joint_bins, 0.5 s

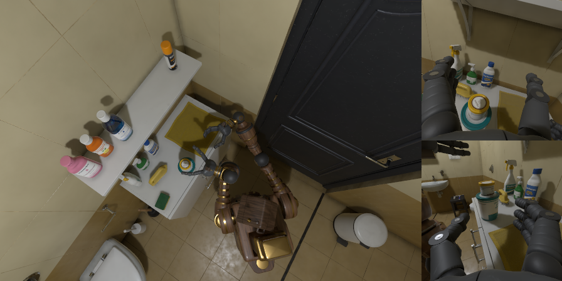R joints 105 -19 25 -83 95 -143, 546 196 959, -46 89 -5, 89 46 3, 83, tips 0 -52 145, 23 50 147, 0 50 147, -23 50 147. L joints 107 -16 98 -74 -101 77, 410 334 1118, 57 82 2, 81 -56 15, 126, tips 0 76 145, 23 -74 147, 0 -74 147, -23 -74 147. Torso joints 148. Camera 123 228 2275, 31 -2 -95, -22 -97 -5

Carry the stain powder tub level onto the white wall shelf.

132 128 122 129 128 126 170 128 128 128 128 128 128 128 128 128 128 128 128 130 129 125 129 128 129 255 128 128 128 128 128 128 128 128 128 128 128 128 90
